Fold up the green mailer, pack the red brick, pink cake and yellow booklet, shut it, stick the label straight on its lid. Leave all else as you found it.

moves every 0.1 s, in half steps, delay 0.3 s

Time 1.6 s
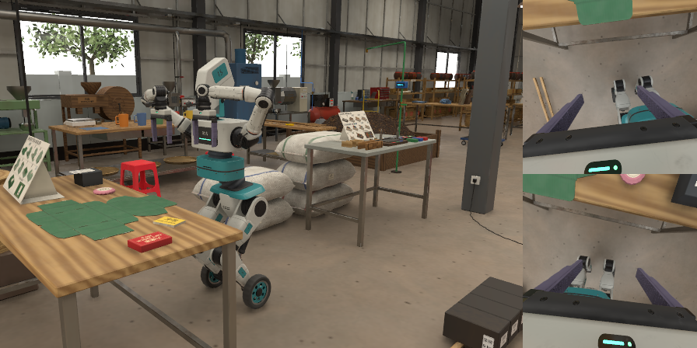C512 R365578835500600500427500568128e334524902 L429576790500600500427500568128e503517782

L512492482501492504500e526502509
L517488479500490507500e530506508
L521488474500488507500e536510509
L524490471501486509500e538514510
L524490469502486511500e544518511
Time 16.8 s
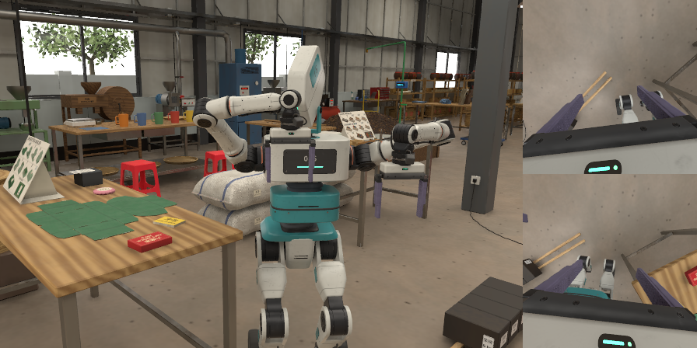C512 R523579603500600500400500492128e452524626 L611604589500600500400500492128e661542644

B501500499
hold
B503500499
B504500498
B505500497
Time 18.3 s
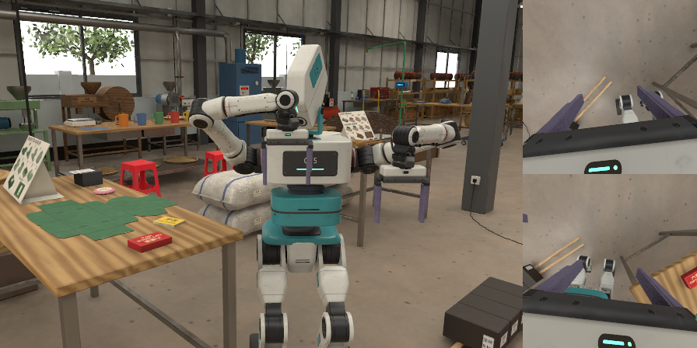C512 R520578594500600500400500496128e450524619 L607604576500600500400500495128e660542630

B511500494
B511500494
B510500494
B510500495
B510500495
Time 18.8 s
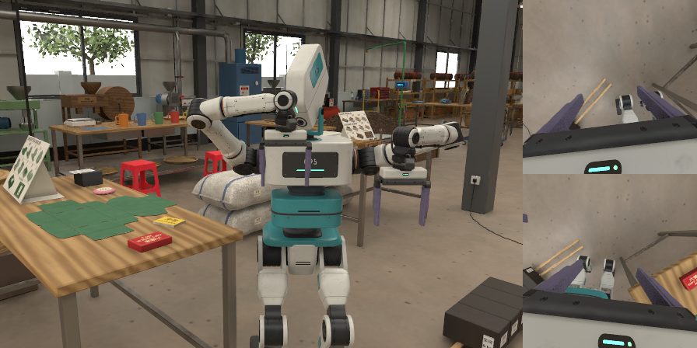C512 R519579590500600500400500498128e449524616 L606604570500600500400500497128e659542622

B510500495
B510499494
B510499494
B510500495
B509501496
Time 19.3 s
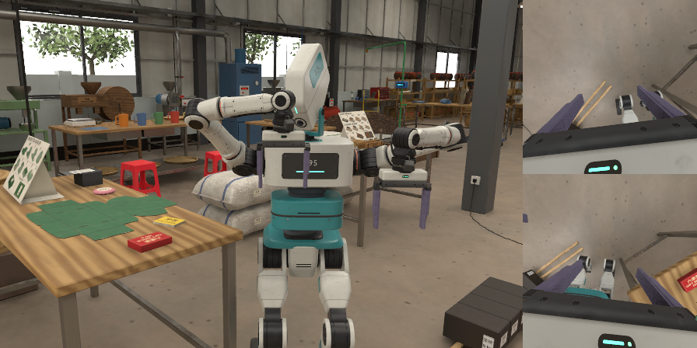C512 R517579584500600500400500500128e448524612 L603604563500600500400500499128e658542614

B508500496
B507500496
B507500496
B506500497
B505500497
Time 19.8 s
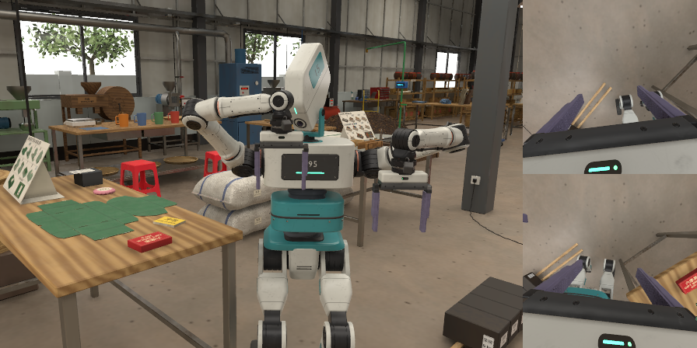C512 R515578579500600500400500502128e447524609 L601604556500600500400500502128e656542606

B505500497
B504500498
B503500499
hold
hold
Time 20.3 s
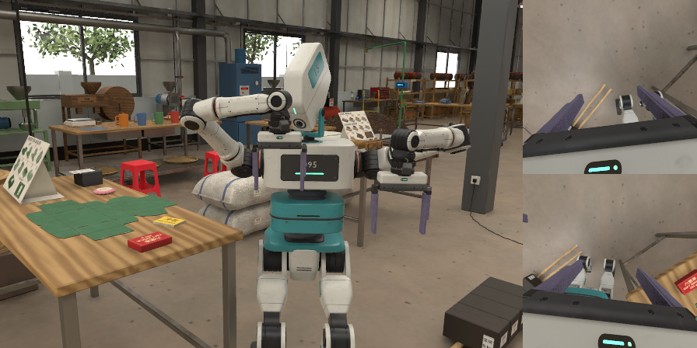C512 R514578577500600500400500503128e446524607 L599604552500600500400500503128e656542602

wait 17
B499500501
B495500503
B490500507
B485500511
B480500515
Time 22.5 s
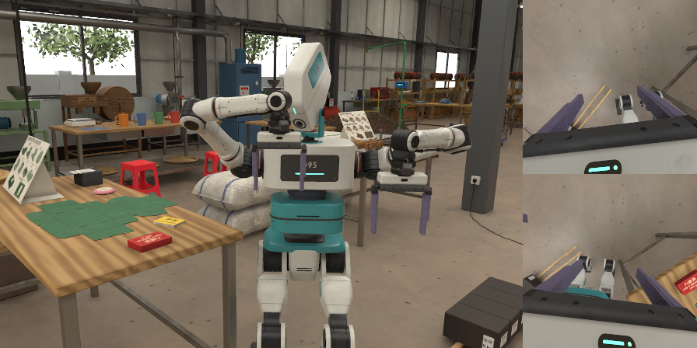C512 R514579576500600500400500503128e446524606 L599604551500600500400500503128e656542601

B475499518
B470499521
B466499525
L501500502 B462499528
B457499531
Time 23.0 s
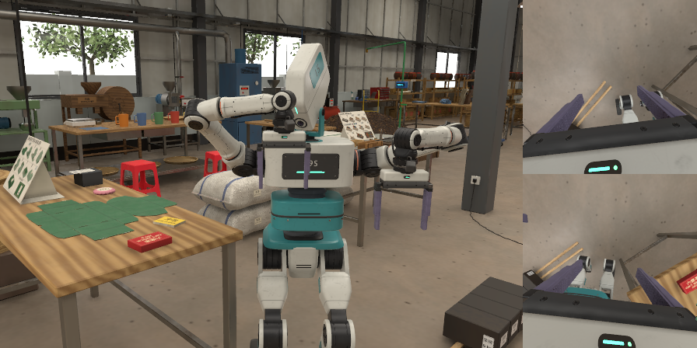C512 R518579584500600500400500499128e449524611 L604604563500600500400500498128e658542615

B453499534
L501498502 B449498537
R502500499 B446498540
B443498542
B440498544
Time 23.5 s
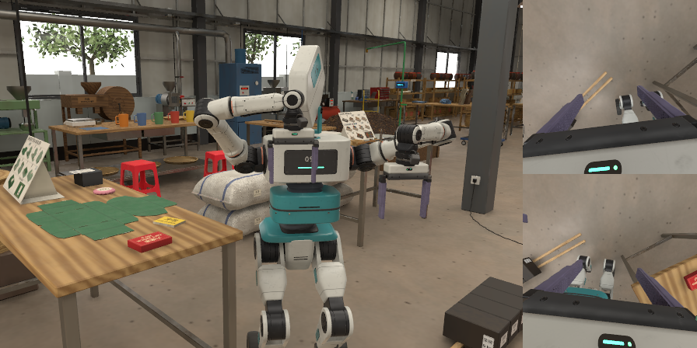C512 R526579601500600500401500489128e455524623 L614604589500600500401500488128e663542651

B437497546
B434497548
B432497550
B431497551
B429496552
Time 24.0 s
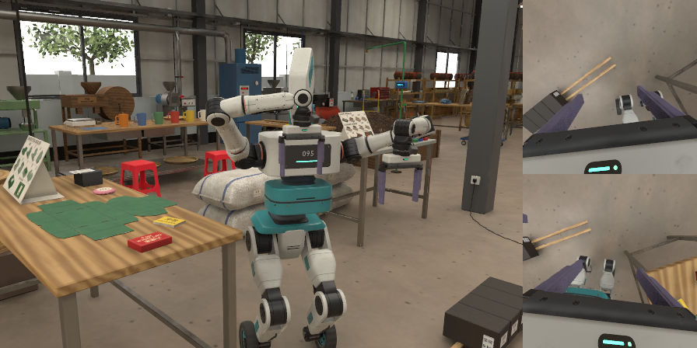C512 R536579634500600500404500471128e462524641 L624604639500600500404500471128e662542704

L500500500 B428496552
B427496553
B427497554
B427497554
B428497553
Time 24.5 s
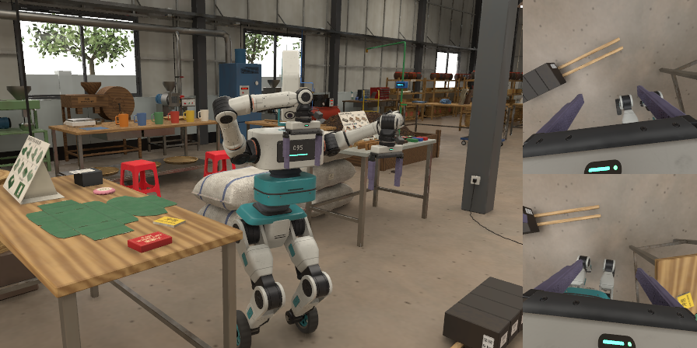C512 R539579668500600500411500455128e465524664 L626604688500600500411500454128e649542765

B429496552
B429496551
B430497551
B433497550
R500500500 B435497548
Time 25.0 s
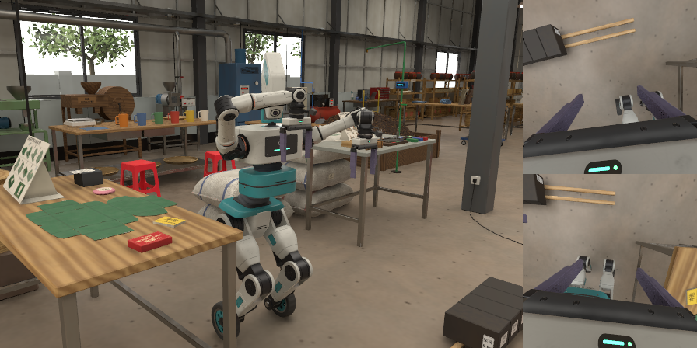C512 R535579712500600500423500436128e464524689 L615604751500600500424499435128e624542825

B437497546
B440498544
B443498542
B446498539
B449498537
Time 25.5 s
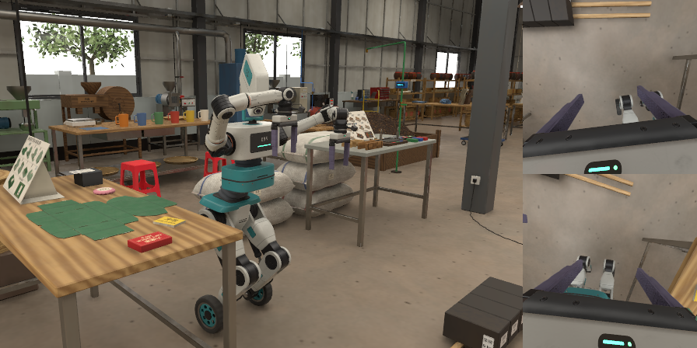C512 R525579743500600500436500424128e459524710 L597604795500600500436500423128e589542875

B453499534
B458499531
B462499528
B466499525
L499500497 B471500521
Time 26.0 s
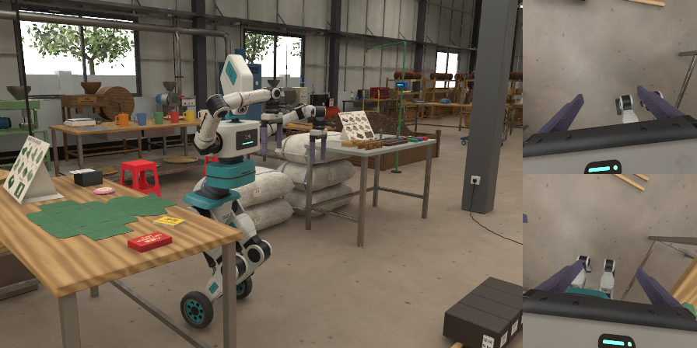C512 R510578772500600500449500414128e452524727 L573604835500600500450500414128e556542909

B476500518
R500500497 B480500514
B485500511
R500500500 B491500507
B496500503
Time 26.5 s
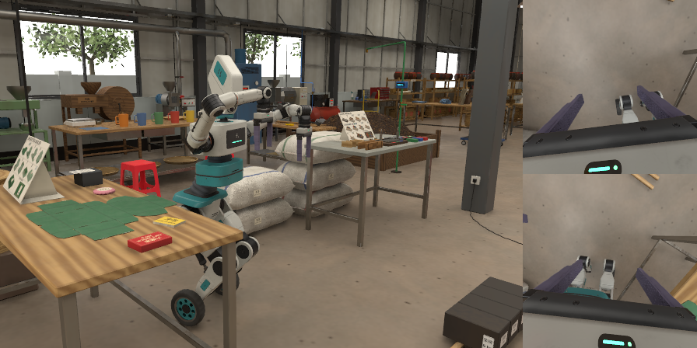C512 R501578786500600500457500410128e446524736 L557604855500600500458500409128e534542926

B499500499
B502500494
B504500488
B505500482
B506499476
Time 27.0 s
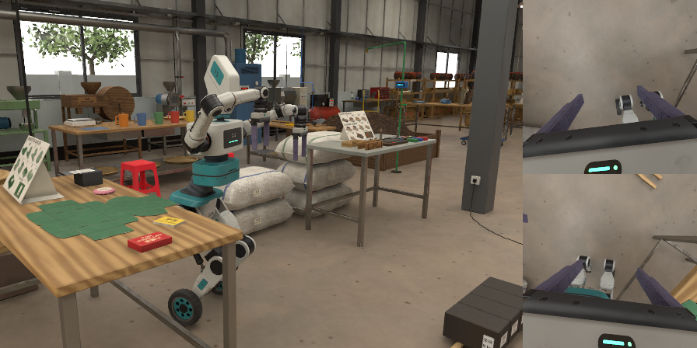C512 R498578790500600500459500409128e444524738 L553604860500600500460500408128e528542931

R498500499 L500500497 B508499471
B509500466
B511500461
B512500455
B513499450
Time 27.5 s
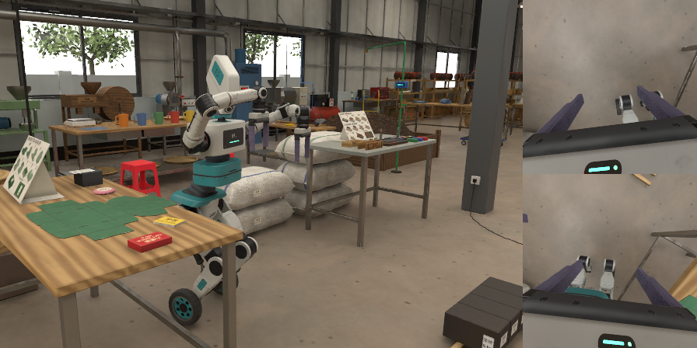C512 R496578783500600500452500412128e438524735 L556604848500600500453500412128e537542921

B515499446
B516499442
B517499438
R498500499 B518499435
B519499431
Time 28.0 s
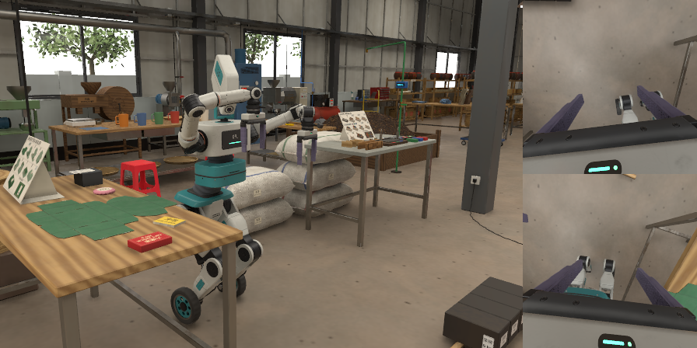C512 R489578770500600500439500421128e424524732 L559604825500600500439500420128e554542897

L500500498 B520499428
B521499425
B522498422
B522498420
B522498419
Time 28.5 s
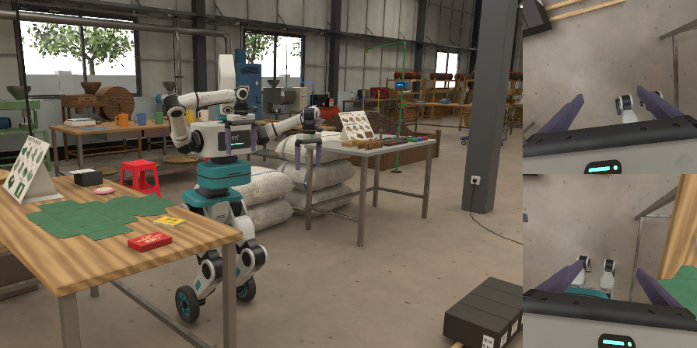C512 R474578750500600500420500441128e402524731 L556604783500600500420500440128e570542857

B523498418
B523499417
B523499417
B523498416
B523498416
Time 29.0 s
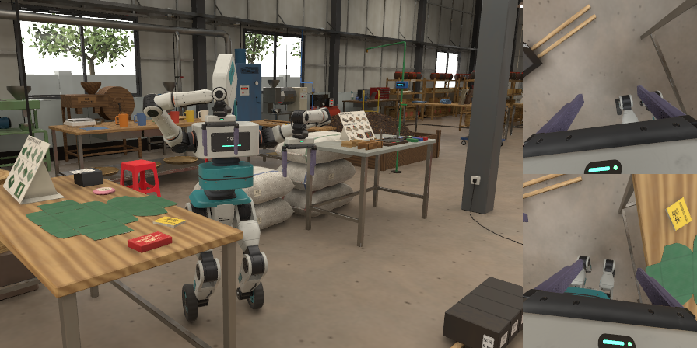C512 R451578734500600500405500468128e377524738 L540604740500600500405500468128e575542806

B523498417
B523498419
B522498420
B521499422
B521499424
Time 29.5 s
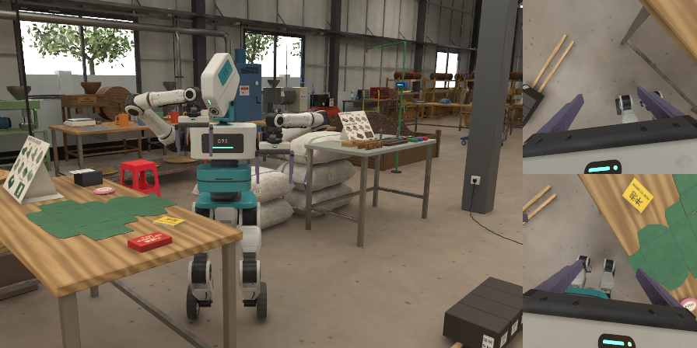C512 R423579725500600500400500500128e355524753 L510604703500600500400500500128e564542754

B520499427
B520499430
B519499433
B518499437
B516499441
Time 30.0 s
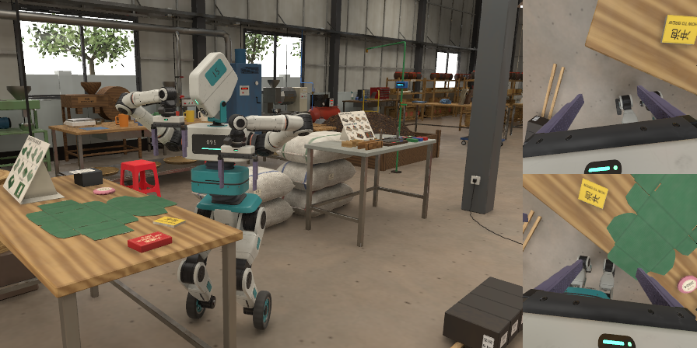C512 R397579725500600500405500530128e339524772 L472604678500600500404500529128e540542711

B515499444
B514499449
B513499454
L502500501 B511500459
B510500464
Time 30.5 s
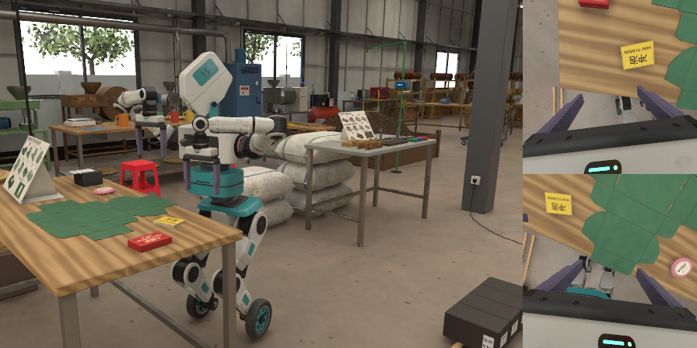C512 R376579731500600500414500552128e331524791 L438604668500600500414500551128e511542683

B509500469
R501500498 B507500474
B505500480
B504500486
L503500499 B503500492
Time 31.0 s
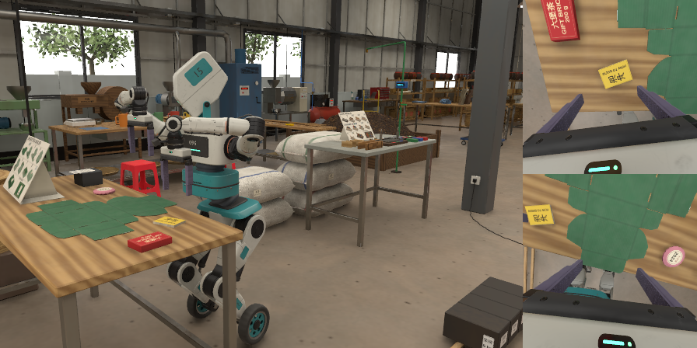C512 R363578737500600500423500564128e328524803 L416604665500600500423500564128e490542670

hold
hold
hold
hold
hold
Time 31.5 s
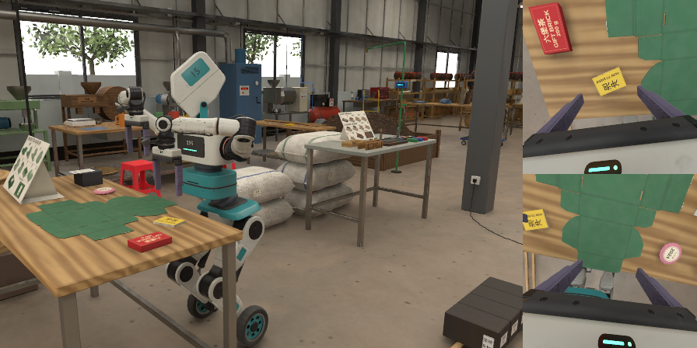C512 R360579739500600500426500568128e328524807 L409604665500600500426500567128e484542666

E511501
E536504
E567507
E590509
E594509
E576508
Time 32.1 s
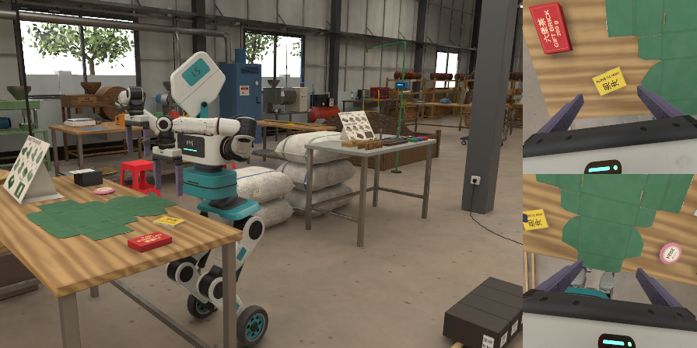C512 R360578739500600500426500568128e328524806 L409604665500600500426500567128e484542666

hold
hold
hold
hold
hold
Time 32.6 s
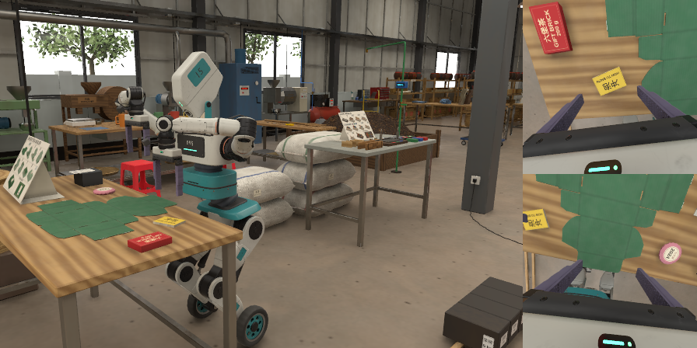C512 R360578739500600500426500568128e328524806 L409604665500600500426500567128e484542666

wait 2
L500532500499492501500
L500566500496482504500
L500578497493478504500
L499576499493480504500
L500576500496480504500e500518494
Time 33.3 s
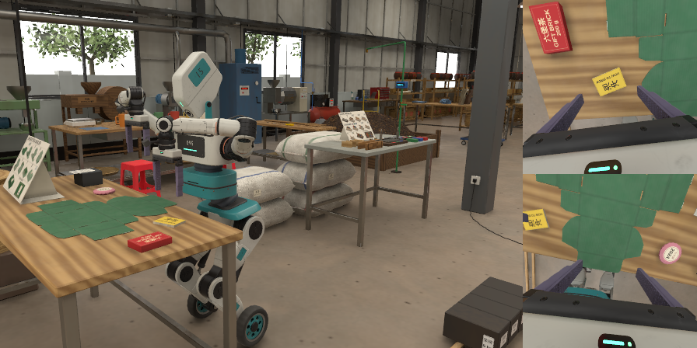C512 R360578739500600500426500568128e328524806 L409605665499600500426500567128e484543666

L501574499496480504500
L499564499496486504500
L500550500497492503500
L501528499
hold
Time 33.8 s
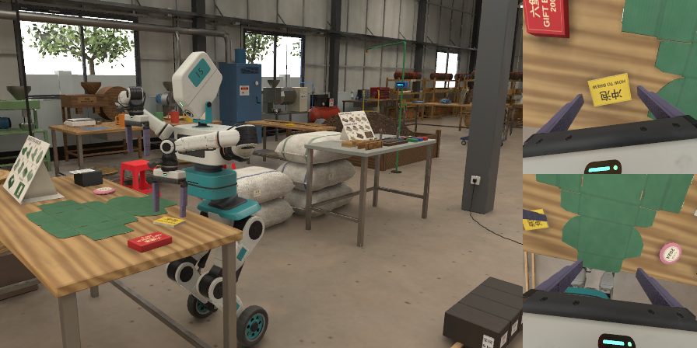C512 R360579739500600500426500568128e328524806 L409626665497600494414500551128e485549663

L500502500500500500470
hold
hold
hold
hold
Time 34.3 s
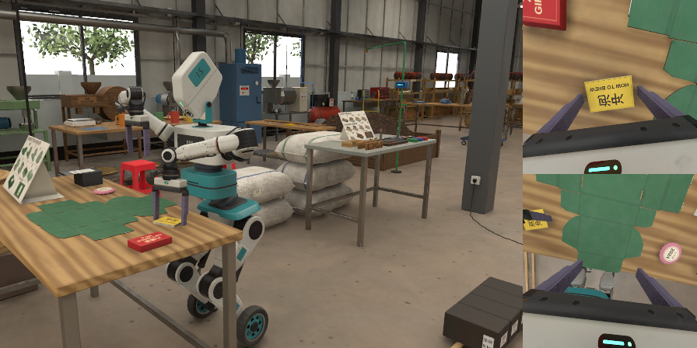C512 R360578739500600500426500568128e328524806 L409635665496600492411500546128e485552663

hold
hold
hold
hold
hold
L501496499
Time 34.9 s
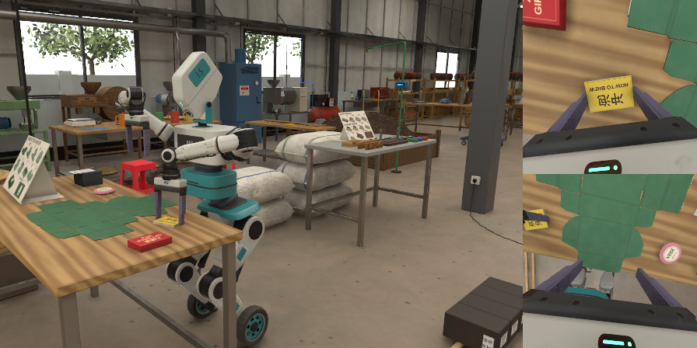C512 R360578739500600500426500568128e328524806 L409635665496600492411500546104e484552663

L506466497
L516438496
L543450490
L571480483
L587498479e588520519
L591502478
L591502478
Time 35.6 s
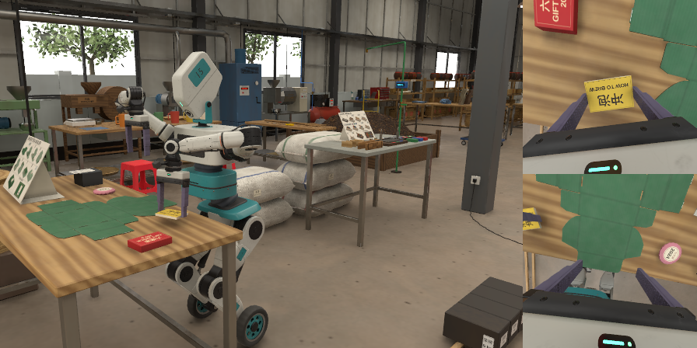C512 R360578739500600500426500568128e328524806 L412627664495600492411500546104e491550664

L584504479
L553504486
L517500495
hold
hold
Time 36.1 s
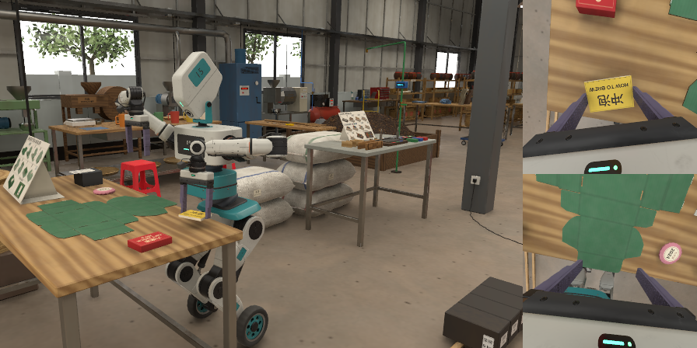C512 R360578739500600500426500568128e328524807 L438626658495600493411499546104e516560671

L500524500
L500546500
L500542500
L500528500500500500524
hold
